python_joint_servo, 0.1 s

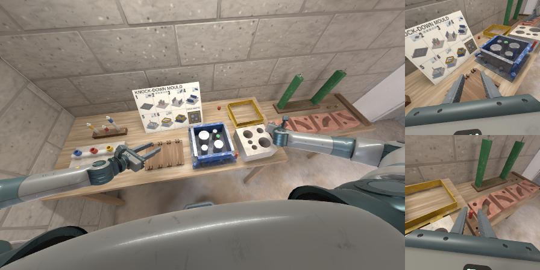R joints 30 66 -73 107 -7 -68 -69, 566 -556 923, 66 -48 -58, -59 -81 0, 31. L joints 48 66 -97 130 -13 -33 -106, 486 190 987, 62 -53 -58, -65 -76 0, 50. Torso joints 905. Base. Head -9 57. Camera 123 -11 1617, 53 -8 -84, -15 -99 0
right.servo_j([0.519, 1.159, -1.268, 1.871, -0.115, -1.195, -1.208])
right.gripper.move(0.031)
left.servo_j([0.830, 1.146, -1.696, 2.275, -0.223, -0.582, -1.849])
left.gripper.move(0.050)
torso.move(0.905)
base.move(0.000, 0.000, 0.000)
head.move(-0.152, 0.998)

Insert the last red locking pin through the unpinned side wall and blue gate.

right.servo_j([0.514, 1.143, -1.269, 1.833, -0.133, -1.173, -1.195])
left.servo_j([0.830, 1.145, -1.696, 2.274, -0.222, -0.582, -1.850])
head.move(-0.150, 0.997)
